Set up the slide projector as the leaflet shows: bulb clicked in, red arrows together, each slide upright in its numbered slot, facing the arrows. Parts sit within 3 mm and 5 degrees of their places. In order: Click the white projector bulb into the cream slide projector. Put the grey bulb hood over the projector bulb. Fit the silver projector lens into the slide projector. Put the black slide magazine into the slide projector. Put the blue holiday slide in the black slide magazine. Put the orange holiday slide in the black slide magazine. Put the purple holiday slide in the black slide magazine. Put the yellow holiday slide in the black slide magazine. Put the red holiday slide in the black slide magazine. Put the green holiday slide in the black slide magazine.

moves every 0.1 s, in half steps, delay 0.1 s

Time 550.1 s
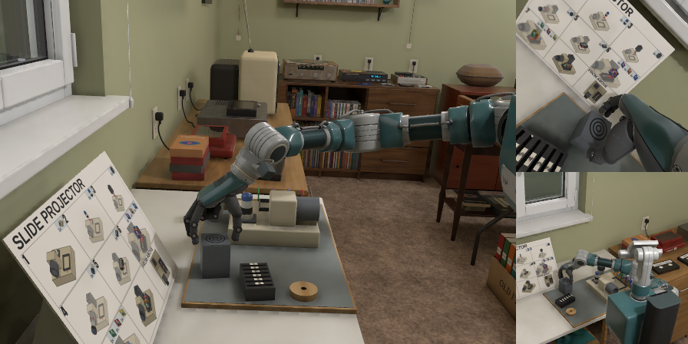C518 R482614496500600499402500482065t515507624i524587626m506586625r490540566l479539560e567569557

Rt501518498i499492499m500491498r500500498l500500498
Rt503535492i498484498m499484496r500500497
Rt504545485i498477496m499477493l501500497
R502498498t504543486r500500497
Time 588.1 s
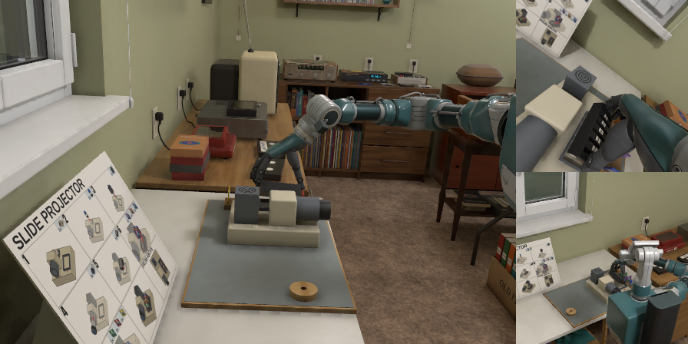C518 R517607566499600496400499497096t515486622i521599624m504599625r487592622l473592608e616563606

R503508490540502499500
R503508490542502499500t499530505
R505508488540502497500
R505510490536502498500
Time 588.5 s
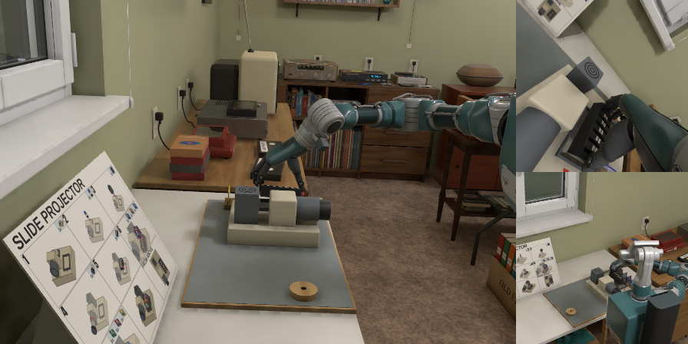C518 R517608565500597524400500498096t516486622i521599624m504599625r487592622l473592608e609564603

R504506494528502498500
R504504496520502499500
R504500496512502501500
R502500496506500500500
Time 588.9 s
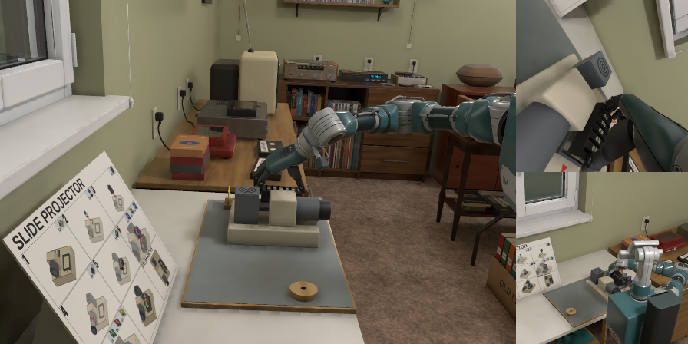C518 R518610565502590543400502500096t515486622i521599624m504599625r487592622l473592608e603565599

R502500496504500500500
hold
hold
hold
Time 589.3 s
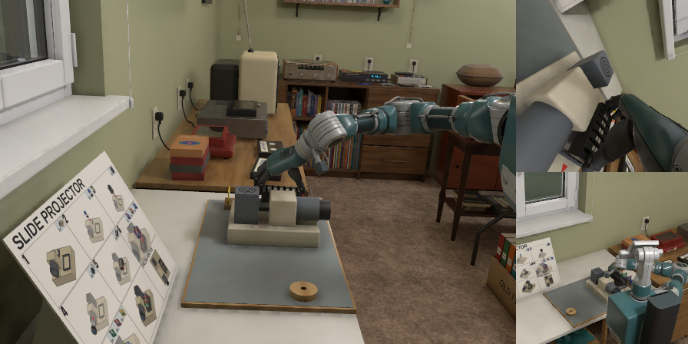C518 R518610565502589546400502501096t515486622i521599624m504599625r487592622l473592608e602565599

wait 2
R500498498492500503500
R498500498488500503500
R498506500490500503500t498530505m500488500r501497500
R500512498
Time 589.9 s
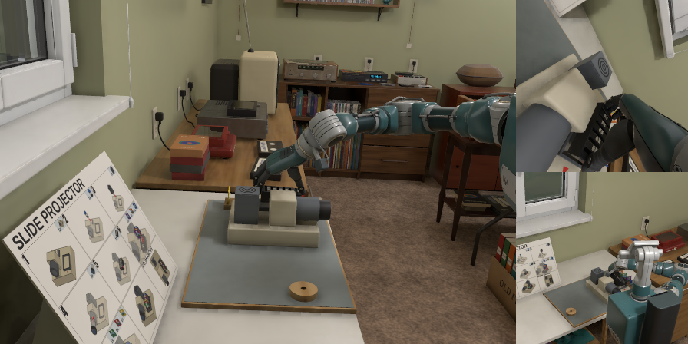C518 R518610565501591542400501501096t515486622i521599624m504599625r487592622l473592608e603565599

R502510498
R504506498
R506500502
R508500503
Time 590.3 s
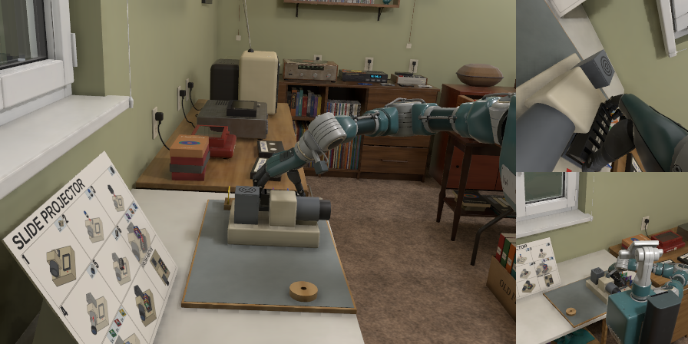C518 R518612565501591541400501500096t515486622i521599624m504599625r488592622l473592608e604566600

R506498504
R504500500502498498500t498529505
R502502498506500496500e492494497
R502506496510500495500
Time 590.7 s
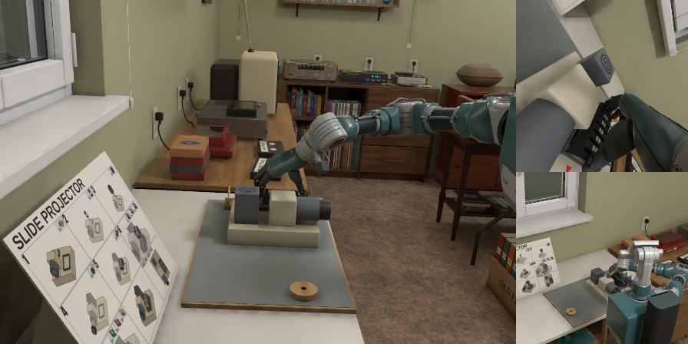C518 R518612565501591541400501500096t515486622i521600624m504599625r488592622l473592608e605566600

R502508494512500495500
R500510494510500495500
R500512494
R500512496t499530505i499484502m501487501
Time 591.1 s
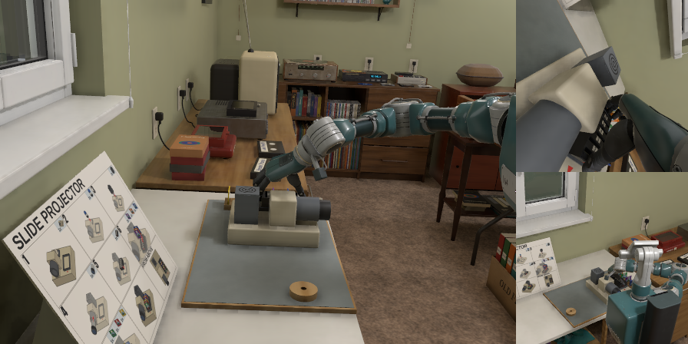C518 R518614565504588547400505501096t515486622i521599624m504599625r488592621l473592608e601566598

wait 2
Rt499532505i499483502m500486500r500496501
Rt500535505i499481502
Rt500536505m500485500
Rt500518504i500491501m500493500r500498500
R502498498t500499500i501500500m501500500r500500499
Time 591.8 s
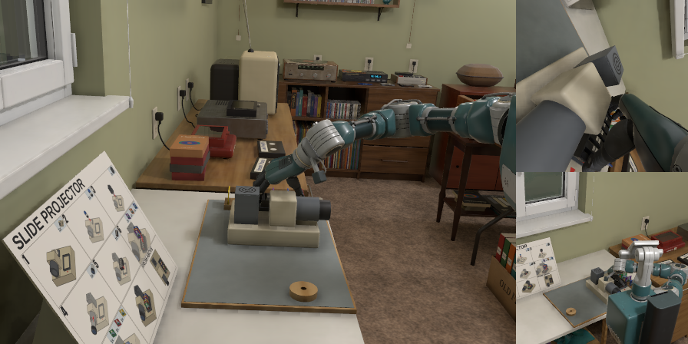C518 R518615565504588548400505501096t515485622i521599624m504599626r487591622l473592608e601566598

Ri500501500m500501500r500501500l500501500
Rt500499499i500502500m500502500r500502500l500502499
Rt500498499i500502500m500502500r500503500l500503499
Rt500498498i500502500m500503500r500504500
Rt500493496i500510497m500510497r501509500l500507497
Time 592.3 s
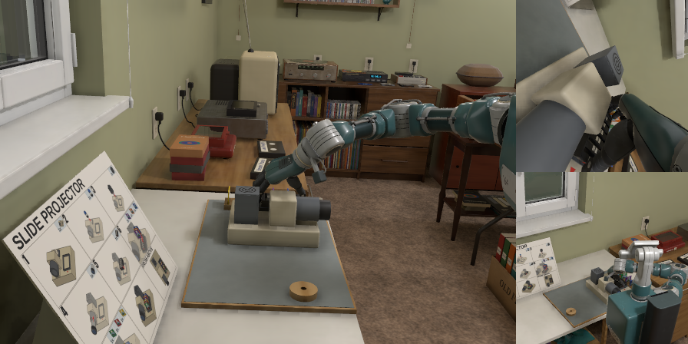C518 R518615565504588547400505501096t515483621i521602624m504602626r487594622l473593608e601566598

R500496498t500491494i500514493m500514494r500519496l499517490
R500488498496500502500t499494496i500511494r500517495l500516491
R502476500488498505500t500499500r500513495
R504468502480498507500t502503502r500506497
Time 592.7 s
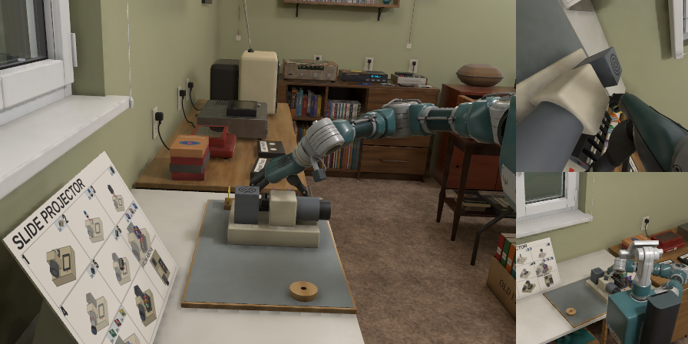C518 R518614564504589546400504500096t514474616i521615618m504616620r487613618l473609599e601566598

R504468504475498510500t503502501l499504497
R504470502471498512500t500501500
R504474502471498512500
R504478502475498510500
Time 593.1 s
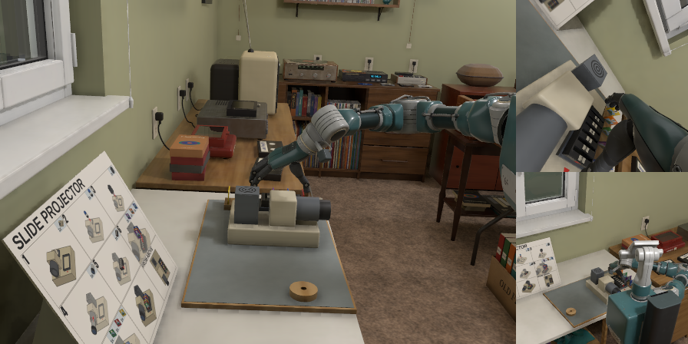C518 R518608565496596529400497498096t516477617i521616618m504617620r487617616l472614595e608564602

R502484502480498507500
R500488500488500505500
R502494498494500502500
R502498498
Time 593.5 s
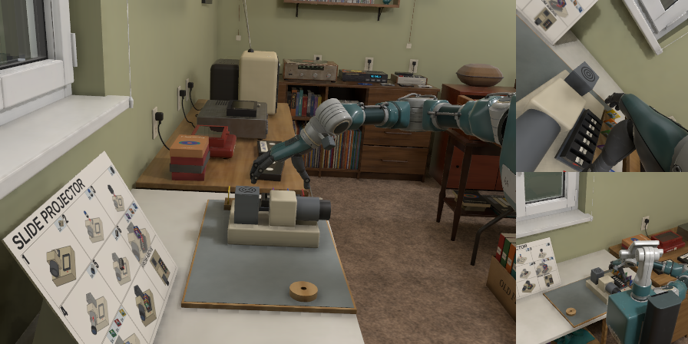C518 R518605565491598518400492498096t515478618i521616618m504617620r487617616l472614595e614563605

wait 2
Ri500499501
Rt500502502i501497503m500498501r500491503l500498501
Rt500506504i502493505m501495503r500464502l501479510
Rt500509504i502491505m502492504r502430476l505444505
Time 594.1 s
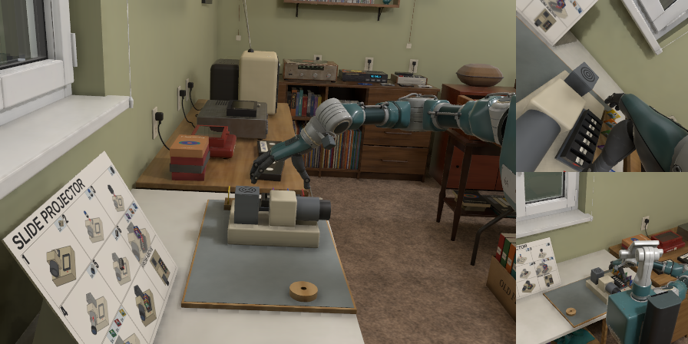C518 R518606565491598517400491498096t515478618i521616619m504616620r487615616l472613596e614563605

Rt500508504i502492504m502492505r502437456l507431478
Rm501495503r504466452l505451456
Rl503482462
Rm500499500l501499484
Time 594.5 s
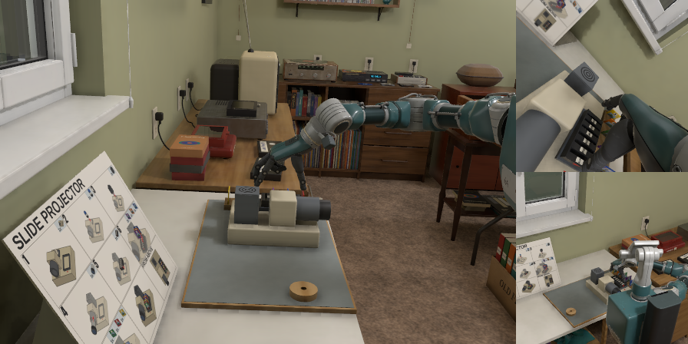C518 R518606565491598517400491498096t515487623i524606624m506607625r490541577l478540579e614563605

Rr500500497l501500498
R505502516496500502500t500510502i500495501m500494500l501501497
R513506549490500505500t500516501i500489501m500489500
R524510585486500505500t500515501i500488501m500488500r500500499
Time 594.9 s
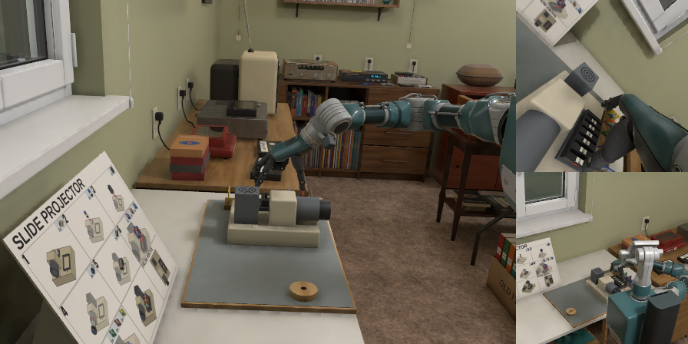C518 R518606565491598517400491498096t515490623i524604625m506605625r490540567l479539562e615563605

R527510602482498507500t500511500i500489500m500488500l500500499
R525514599480498507500t500511500i500489500m500488500
R522516587482500507500t500513500i500490500m500488500
R516518559488500505500t500512500i500489500m500488500
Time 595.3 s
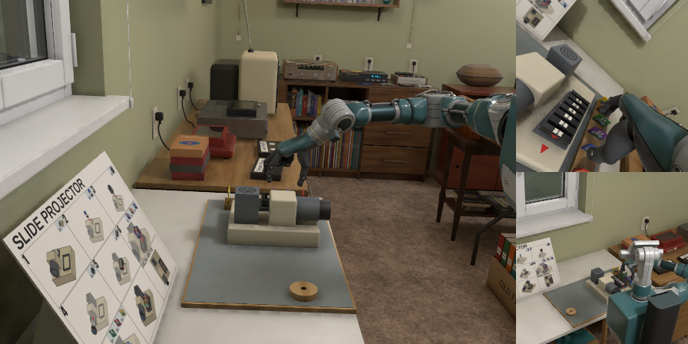C518 R523608584486599505401486499066t515508625i524588626m506589625r490540566l479539560e631560610

R510520529t500510500i500489500m500488500
R504520506t500509500i500488500m500488500
R500514498t500509500i500487500m500488500
R500506496i500495500m500493500
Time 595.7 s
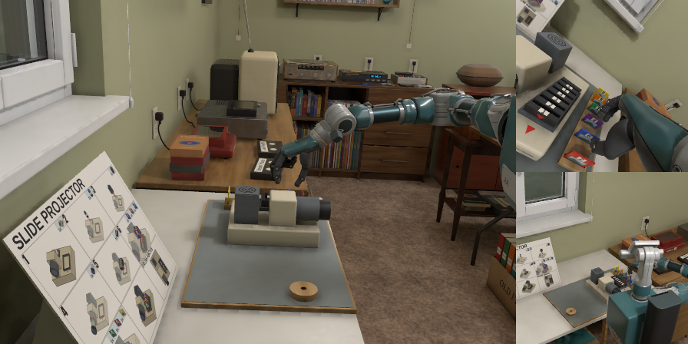C518 R525612592484599500401484499037t515521625i524574626m506573625r490540566l479539560e636559611

R502502496t501511497i499493498m500494498r500500499l500500499
Rt500501500i500496500m500498500r500501500l500499500
Rt500503499i500497499m500498499
Rt501517494i499491497m500491497r500500499l500500499
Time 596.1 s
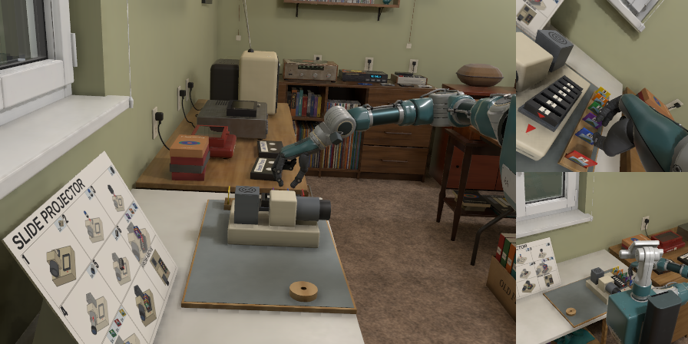C518 R525613592484599500401484499018t516531623i524564625m506565624r490540565l479539559e636559611

Rt500499500i500499500m500499500r500500501l500501500
Rt500505499i499498500m500498500r500500499l500501500
Rt502514495i499492498m500493498r500500498l501501498
Rt500500501i500500501m500499500r500499500l501500500
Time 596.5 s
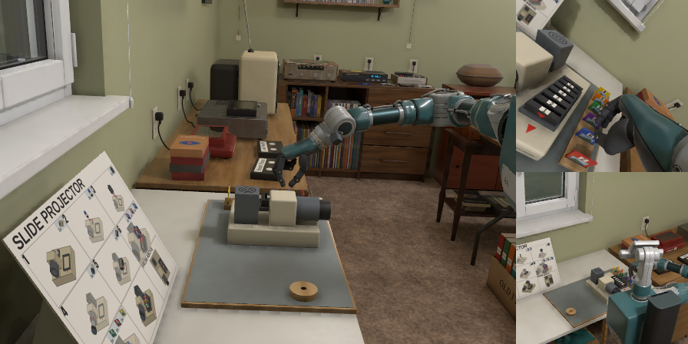C518 R525614592484599500401484499010t515536622i523561624m506561624r490540566l478539559e636559611

R502500498t499492504i501503502m500502502r500500501
R504514498t499492505i501501502m500500503
R506528498500500502500t499499502i501496501
R504534498t500505500i500494500m500495500
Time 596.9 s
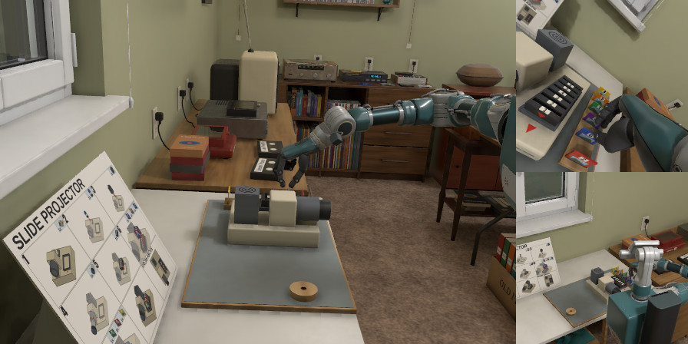C518 R525614592484599500401484499010t515535624i524560626m506560625r490540566l479539559e636560611

R502528500t500506500i500493500m500495500e498500500
R502518498t500506500i500494500m500495500
Rt500503499i499497499m500499499
Rt501510496i498495497m500496497r500500499l500500499
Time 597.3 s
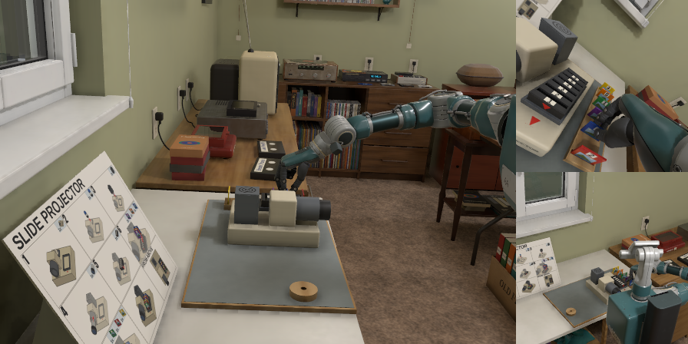C518 R525620592483599500401483499000t515539625i525554627m506554626r490540566l479539559e636560610

Rt502517493i498493496m499494496r500500497l500500497
Rt503520492i498493496m499494497
Rt503520492i498491496m499492497r500500497
Ri498490496r500500497l501501498
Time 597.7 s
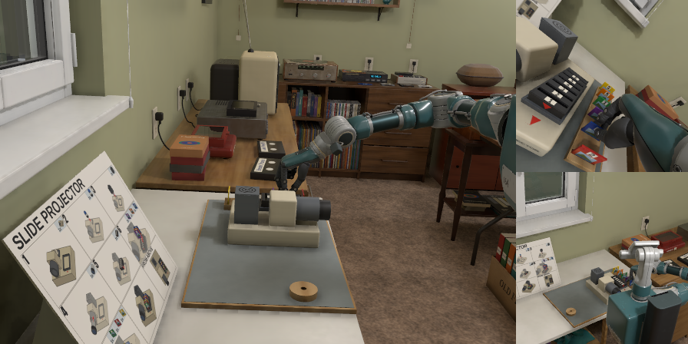C518 R525620592484599500401484499000t515540624i524553626m506554625r490540563l479539557e636560610

Ri498489496l501501498
Rr500500497l500501498
R502492498
R502480498r500501497l500500498
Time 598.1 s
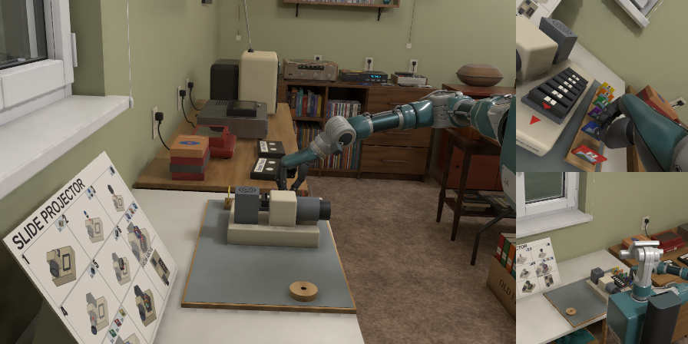C518 R525620592484599500401484499000t515540624i525553626m506553625r490540560l479541554e636560610

R497456492
R493430482504500500500l500501498
R483420461508500499500r499501498
R470424436510500499500
